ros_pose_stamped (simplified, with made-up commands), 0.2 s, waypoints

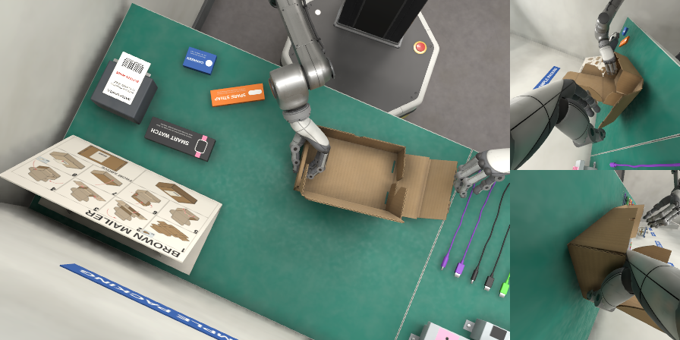R 573 -75 32, 82 -4 -57, -5 99 -14, 3, tips 17 41 133, 24 61 133, 7 61 133, -11 60 131. L 492 297 128, 63 -16 -76, -19 92 -35, 33, tips 15 -26 134, 25 -76 136, 7 -76 135, -11 -76 131. Base. Camera 788 -110 1414, -13 -5 -99, -34 94 0
right_pose: {position: {x: 0.5729, y: -0.0747, z: 0.0321}, orientation: {x: -0.052, y: 0.886, z: -0.049, w: 0.459}}
right_gripper: {position: 0.0035}
right_thumb: {thumb_x: 0.0171, thumb_y: 0.0410, thumb_z: 0.1327}
right_index: {index_x: 0.0237, index_y: 0.0607, index_z: 0.1330}
right_middle: {middle_x: 0.0066, middle_y: 0.0606, middle_z: 0.1330}
right_ring: {ring_x: -0.0112, ring_y: 0.0597, ring_z: 0.1309}
left_pose: {position: {x: 0.4924, y: 0.2970, z: 0.1283}, orientation: {x: -0.152, y: 0.926, z: -0.139, w: 0.316}}
left_gripper: {position: 0.0333}
left_thumb: {thumb_x: 0.0146, thumb_y: -0.0264, thumb_z: 0.1344}
left_index: {index_x: 0.0247, index_y: -0.0758, index_z: 0.1357}
left_middle: {middle_x: 0.0066, middle_y: -0.0758, middle_z: 0.1352}
left_ring: {ring_x: -0.0113, ring_y: -0.0761, ring_z: 0.1314}
base: {forward: 0.0000, left: 0.0000, turn_left: 0.000}

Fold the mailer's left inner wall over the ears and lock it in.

right_pose: {position: {x: 0.5746, y: -0.0748, z: 0.0242}, orientation: {x: -0.051, y: 0.880, z: -0.050, w: 0.469}}
right_gripper: {position: 0.0000}
right_thumb: {thumb_x: 0.0211, thumb_y: 0.0761, thumb_z: 0.1137}
right_index: {index_x: 0.0220, index_y: 0.0453, index_z: 0.1264}
right_middle: {middle_x: 0.0055, middle_y: 0.0545, middle_z: 0.1303}
right_ring: {ring_x: -0.0110, ring_y: 0.0572, ring_z: 0.1300}
left_pose: {position: {x: 0.5006, y: 0.3250, z: 0.0923}, orientation: {x: -0.174, y: 0.920, z: -0.150, w: 0.317}}
left_gripper: {position: 0.0375}
left_thumb: {thumb_x: 0.0136, thumb_y: -0.0224, thumb_z: 0.1344}
left_index: {index_x: 0.0247, index_y: -0.0788, index_z: 0.1357}
left_middle: {middle_x: 0.0066, middle_y: -0.0788, middle_z: 0.1352}
left_ring: {ring_x: -0.0113, ring_y: -0.0791, ring_z: 0.1314}
base: {forward: -0.0001, left: 0.0001, turn_left: 0.000}
